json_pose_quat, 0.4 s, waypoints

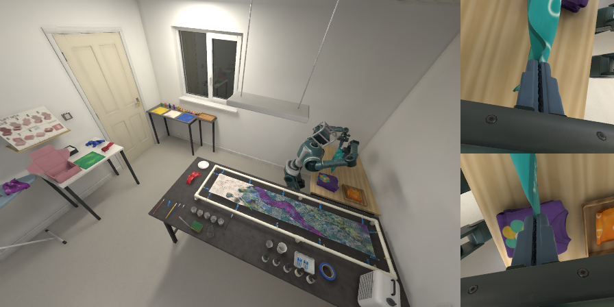R 379 71 1127, 0 8 -100, 100 -1 0, 2. L 383 308 1115, 0 -64 -77, -100 0 0, 2. Base. Camera -397 -1627 2221, -24 71 -66, 93 37 6
{"right": {"position": [0.379, 0.071, 1.127], "rotation": [0.027, -0.710, -0.703, -0.029], "gripper": 0.002}, "left": {"position": [0.383, 0.308, 1.115], "rotation": [0.242, 0.665, -0.665, 0.241], "gripper": 0.002}, "base": [0.000, 0.000, 0.000]}

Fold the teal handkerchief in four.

{"left": {"position": [0.382, 0.308, 1.115], "gripper": 0.003}}
